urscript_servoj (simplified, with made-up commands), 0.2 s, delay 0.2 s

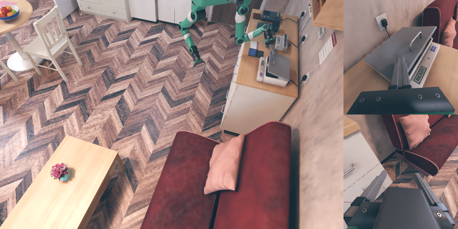R joints -12 -50 115 0 -12 12, 178 -162 840, 78 17 -60, 8 -98 -17, 80. L joints 71 3 124 -126 94 -48, 290 452 1030, 86 4 -51, 4 -100 0, 0. Torso joints 341. Base. Camera 1517 -879 2269, -55 17 -82, 28 96 1
right: servoj([-0.2093, -0.8730, 2.0066, -0.0012, -0.2079, 0.2129])
right: rq_move(0)
left: servoj([1.2474, 0.0592, 2.1727, -2.2070, 1.6423, -0.8328])
left: rq_move(255)
set_torso([0.341])
set_base([0.000, 0.000, 0.0000])

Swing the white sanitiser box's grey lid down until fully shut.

right: servoj([-0.2242, -0.8743, 2.0065, -0.0492, -0.2067, 0.2685])
left: servoj([1.2464, -0.0545, 2.0971, -2.2333, 1.5142, -0.9631])
set_base([0.000, 0.000, -0.0001])
